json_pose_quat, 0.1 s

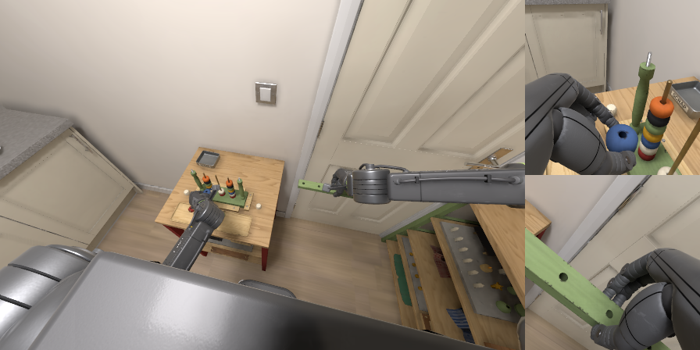R 459 -153 1097, 0 0 -100, 100 -2 0, 23, tips 12 22 104, 19 57 105, 5 58 105, -8 36 47, -18 35 43. L 424 313 963, 68 0 -74, 0 -100 0, 15, tips 13 -20 104, 12 -57 105, 6 -37 53, -8 -35 48, -18 -34 44. Base. Head 12 54. Camera 125 15 1581, 57 12 -81, 21 -98 0
{"right": {"position": [0.459, -0.153, 1.097], "rotation": [0.000, 0.713, 0.702, 0.001], "gripper": 0.023, "thumb": [0.012, 0.022, 0.104], "index": [0.019, 0.057, 0.105], "middle": [0.005, 0.058, 0.105], "ring": [-0.008, 0.036, 0.047], "little": [-0.018, 0.035, 0.043]}, "left": {"position": [0.424, 0.313, 0.963], "rotation": [0.001, -0.931, 0.000, -0.364], "gripper": 0.015, "thumb": [0.013, -0.020, 0.104], "index": [0.012, -0.057, 0.105], "middle": [0.006, -0.037, 0.053], "ring": [-0.008, -0.035, 0.048], "little": [-0.018, -0.034, 0.044]}, "base": [0.000, 0.000, 0.000], "head": [0.210, 0.944]}

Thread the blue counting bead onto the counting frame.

{"right": {"position": [0.459, -0.154, 1.097], "gripper": 0.008, "thumb": [0.013, 0.036, 0.100], "index": [0.018, 0.049, 0.103], "middle": [0.005, 0.050, 0.103]}, "left": {"position": [0.460, 0.297, 1.003], "rotation": [0.001, -0.931, 0.001, -0.366], "gripper": 0.000, "thumb": [0.014, -0.032, 0.102], "index": [0.015, -0.044, 0.102]}}
